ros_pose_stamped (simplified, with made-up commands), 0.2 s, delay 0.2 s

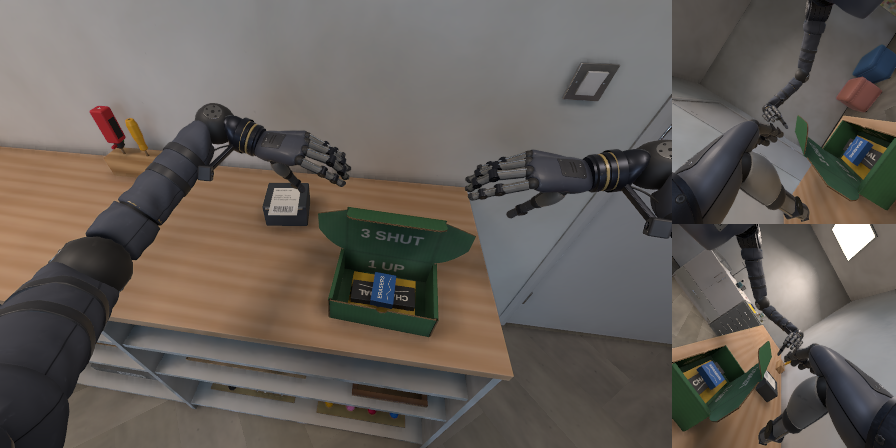R 586 -191 262, 19 60 -78, -28 79 54, 96, tips 15 -12 123, 21 106 124, 4 107 125, -12 107 122, -28 102 104. L 595 135 253, 16 -61 -78, 32 78 -54, 96, tips 15 12 123, 21 -106 124, 4 -106 125, -13 -107 122, -28 -104 102. Base. Camera 130 15 619, 70 13 -71, 18 -98 0
right_pose: {position: {x: 0.5858, y: -0.1905, z: 0.2623}, orientation: {x: -0.107, y: 0.937, z: 0.303, w: 0.134}}
right_gripper: {position: 0.0960}
right_thumb: {thumb_x: 0.0152, thumb_y: -0.0121, thumb_z: 0.1228}
right_index: {index_x: 0.0214, index_y: 0.1061, index_z: 0.1239}
right_middle: {middle_x: 0.0039, middle_y: 0.1066, middle_z: 0.1255}
right_ring: {ring_x: -0.0123, ring_y: 0.1074, ring_z: 0.1217}
right_little: {little_x: -0.0276, little_y: 0.1019, little_z: 0.1036}
left_pose: {position: {x: 0.5952, y: 0.1345, z: 0.2531}, orientation: {x: 0.128, y: 0.934, z: -0.307, w: 0.128}}
left_gripper: {position: 0.0960}
left_thumb: {thumb_x: 0.0148, thumb_y: 0.0121, thumb_z: 0.1227}
left_index: {index_x: 0.0210, index_y: -0.1057, index_z: 0.1237}
left_middle: {middle_x: 0.0038, middle_y: -0.1063, middle_z: 0.1254}
left_ring: {ring_x: -0.0129, ring_y: -0.1067, ring_z: 0.1217}
left_little: {little_x: -0.0280, little_y: -0.1041, little_z: 0.1024}
base: {forward: 0.0000, left: 0.0000, turn_left: 0.000}

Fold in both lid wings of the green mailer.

right_pose: {position: {x: 0.5820, y: -0.1422, z: 0.2265}, orientation: {x: -0.176, y: 0.944, z: 0.255, w: 0.114}}
right_thumb: {thumb_x: 0.0150, thumb_y: -0.0122, thumb_z: 0.1227}
right_index: {index_x: 0.0213, index_y: 0.1060, index_z: 0.1239}
right_middle: {middle_x: 0.0039, middle_y: 0.1064, middle_z: 0.1255}
right_ring: {ring_x: -0.0126, ring_y: 0.1072, ring_z: 0.1219}
right_little: {little_x: -0.0281, little_y: 0.1041, little_z: 0.1018}
left_pose: {position: {x: 0.5893, y: 0.0958, z: 0.2266}, orientation: {x: 0.197, y: 0.939, z: -0.261, w: 0.109}}
left_thumb: {thumb_x: 0.0149, thumb_y: 0.0122, thumb_z: 0.1227}
left_index: {index_x: 0.0209, index_y: -0.1058, index_z: 0.1237}
left_middle: {middle_x: 0.0039, middle_y: -0.1065, middle_z: 0.1254}
left_ring: {ring_x: -0.0128, ring_y: -0.1067, ring_z: 0.1218}
left_little: {little_x: -0.0281, little_y: -0.1040, little_z: 0.1021}
base: {forward: -0.0001, left: 0.0000, turn_left: 0.000}
